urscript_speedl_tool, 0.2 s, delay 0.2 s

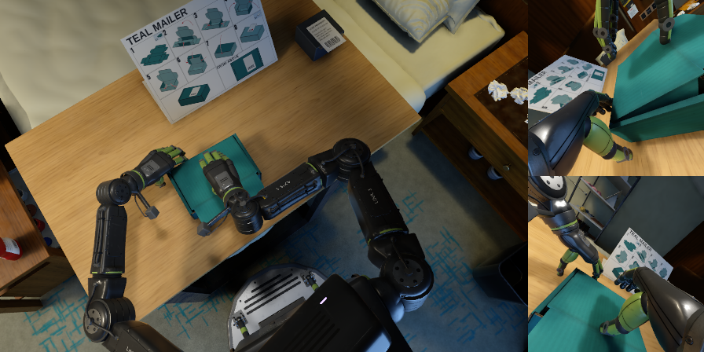R -134 998 319, -20 92 34, -47 -39 79, 78, tips 15 1 125, 21 93 126, 4 93 125, -12 94 122, -27 93 108. L -264 1079 360, 13 97 23, -64 26 -73, 84, tips 15 3 124, 22 -95 125, 4 -96 125, -13 -97 121, -28 -97 106. Base. Camera 1125, 0 95 30, 100 -1 0

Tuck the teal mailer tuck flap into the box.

speedl(in_tool([-0.004, 0.037, 0.035, 0.43, 0.00, -0.01]), a=5) # right
rq_move(70) # right
set_thumb([0.000, 0.000, 0.000]) # right
set_index([0.000, 0.000, 0.000]) # right
set_middle([0.000, 0.000, 0.000]) # right
set_ring([0.000, 0.000, 0.000]) # right
set_little([0.000, 0.000, 0.000]) # right
speedl(in_tool([0.000, 0.000, 0.000, 0.00, 0.00, 0.00]), a=5) # left
rq_move(32) # left
set_thumb([0.000, 0.000, 0.000]) # left
set_index([0.000, 0.000, 0.000]) # left
set_middle([0.000, 0.000, 0.000]) # left
set_ring([0.000, 0.000, 0.000]) # left
set_little([0.000, 0.000, 0.000]) # left
set_base([0.000, 0.000, 0.00])
